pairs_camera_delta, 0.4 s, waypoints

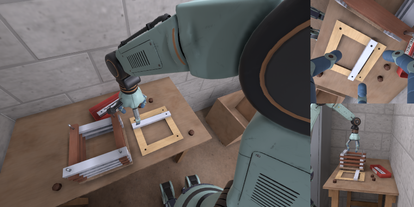R -89 39 548, -1 61 80, -36 -74 56, 80, tips 0 -48 147, 42 24 147, -42 24 147. Base. Head -13 53. Camera 682, 0 -61 -80

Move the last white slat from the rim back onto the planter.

position x=+57 y=+17 z=+144 rotation rx=+0.4 ry=-0.2 rz=-0.4 grip=-1 thumb thumb_x=+0 thumb_y=+0 thumb_z=+0 index index_x=+0 index_y=+0 index_z=+0 middle middle_x=+0 middle_y=+0 middle_z=+0 | base forward=+0 left=+0 turn_left=+0.0
